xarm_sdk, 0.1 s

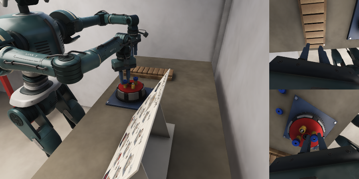R 444 77 110, -1 0 -100, -75 -66 1, 23. L 395 394 138, 0 0 -100, -31 -95 0, 30. Base. Camera 723 -650 531, -26 81 -52, 96 28 -3
right.set_servo_cartesian([443.6, 76.6, 110.2, 179.7, 0.1, -48.5])
right.set_gripper_position(177)
left.set_servo_cartesian([395.3, 393.7, 137.6, 180.0, 0.2, -17.9])
left.set_gripper_position(229)
base.move(0.0, 0.0, 0.0)

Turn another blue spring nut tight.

right.set_servo_cartesian([443.6, 76.6, 110.2, 179.7, 0.1, -48.1])
right.set_gripper_position(270)
left.set_servo_cartesian([395.0, 393.5, 137.7, 180.0, 0.2, -17.9])
left.set_gripper_position(352)
